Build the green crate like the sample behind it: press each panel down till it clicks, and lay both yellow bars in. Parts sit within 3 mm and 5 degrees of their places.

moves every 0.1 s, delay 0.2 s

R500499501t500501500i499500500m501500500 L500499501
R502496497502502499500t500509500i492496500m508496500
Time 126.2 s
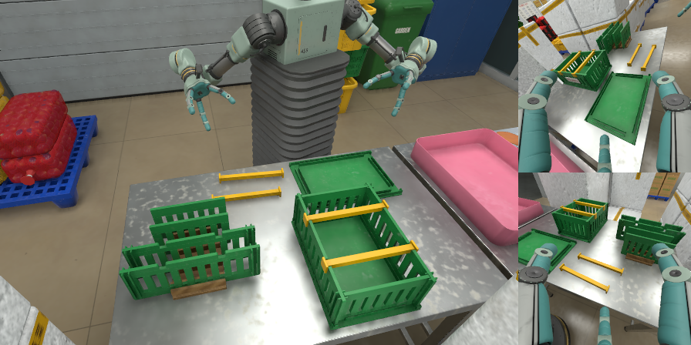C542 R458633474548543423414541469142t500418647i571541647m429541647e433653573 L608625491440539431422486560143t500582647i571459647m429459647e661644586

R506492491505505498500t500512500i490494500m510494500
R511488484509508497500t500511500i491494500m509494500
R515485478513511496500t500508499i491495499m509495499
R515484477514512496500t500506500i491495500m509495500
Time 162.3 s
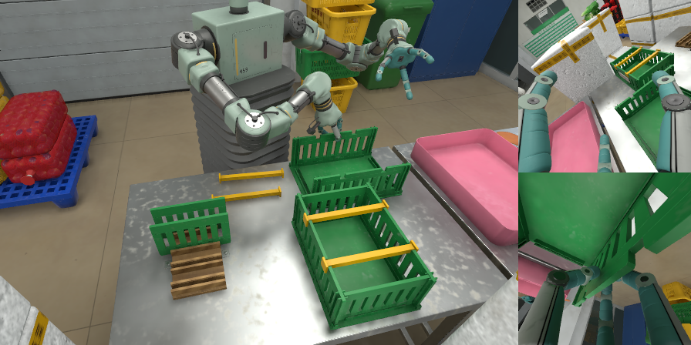C542 R568664486542590510478499598017t500480645i511509644m488509646e493620432 L611604479495528404400498505143t500582647i571459647m429459647e604632589

R481463489500499502500i504502501m497501501
R469465477499499505500
R457469465499499508500m501499500
R447475453498500510500
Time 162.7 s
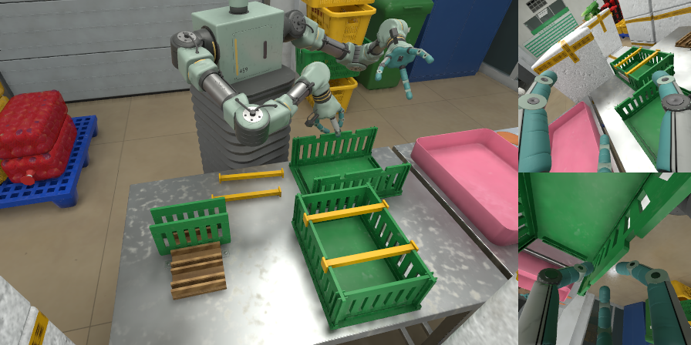C542 R564653484541591511478499598040t500473646i524514646m475515647e491612427 L611604479495528404400498505143t500582647i571459647m429459647e604632589

R441481446498500511500
R438488442497500512500
R437493440497500513500
R437497440497499514500
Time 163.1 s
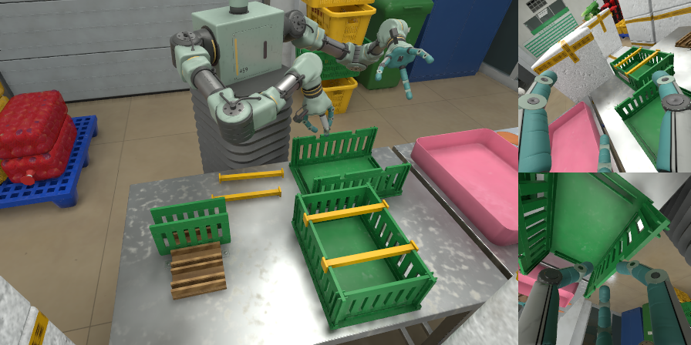C542 R548646469531595508478499598040t500472647i524514647m475514647e476603417 L611604479495528404400498505143t500582647i571459647m429459647e604632589

R437499439497499514500
R436499440497500514500
R436497440497500513500
R436495440497500513500
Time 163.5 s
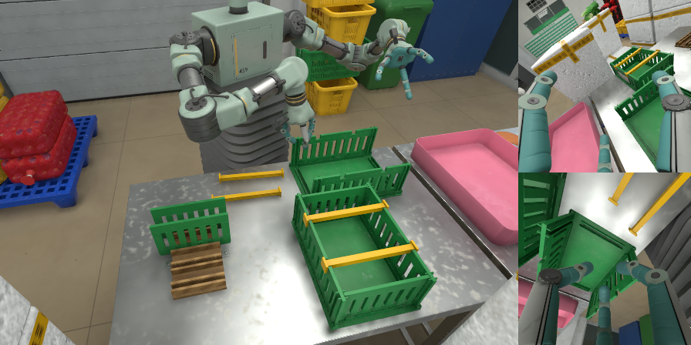C542 R528645448517598505477499597040t500472647i524514647m476514647e455596410 L611604479495528404400498505143t500582647i571459647m429459647e604632589

R436492440497500513500
R436489441496500513500
R436486441496500514500
R436485442496499514500
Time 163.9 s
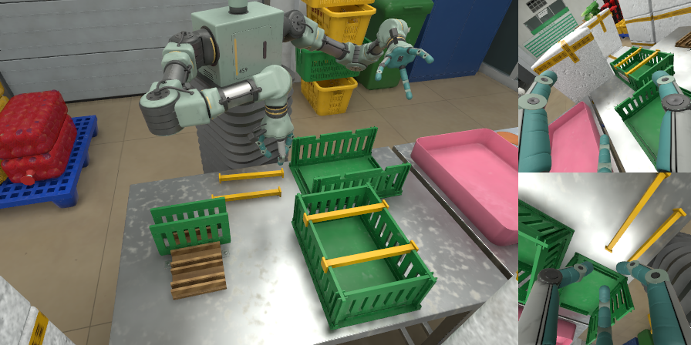C542 R507644428503600502477499597040t500472647i524514647m476514647e436589408 L611604479495528404400498505143t500582647i571459647m429459647e604632589

R436485441497499514500
R436488442497499513500
R436492442497500513500
R437499444497500512500
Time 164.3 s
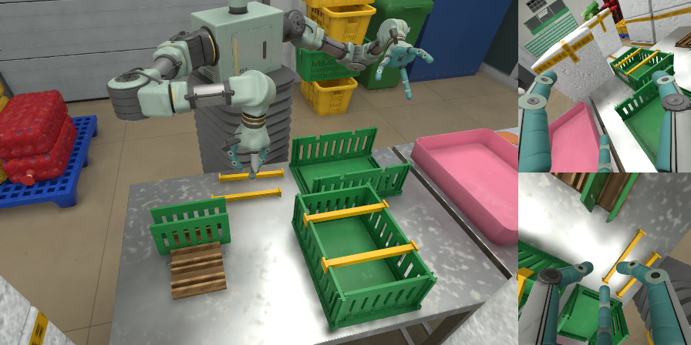C542 R487640409488599498477499597040t500472647i524514647m476514647e422580410 L611604479495528404400498505143t500582647i571459647m429459647e604632589

R440506448497500511500
R449514457497500509500
R459520468497499507500
R471525480498499505500
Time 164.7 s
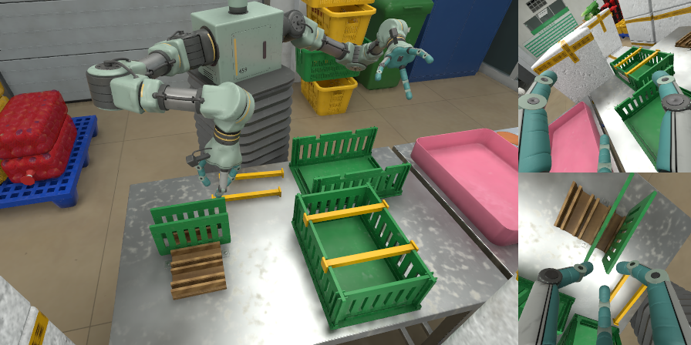C542 R467640390475597495477499597040t500472647i524514647m476514647e413578413 L611604479495528404400498505143t500582647i571459647m429459647e604632589

R481526490
R489519496
hold
hold
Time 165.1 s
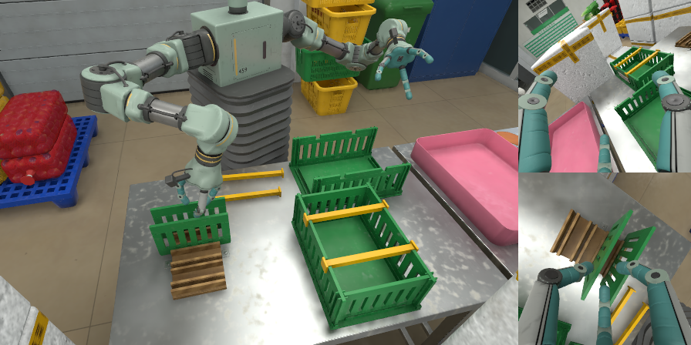C542 R458648383470595493476500597040t500472647i524514647m476514647e410582413 L611604479495529404400498505143t500582647i571459647m429459647e604632589

hold
hold
hold
hold
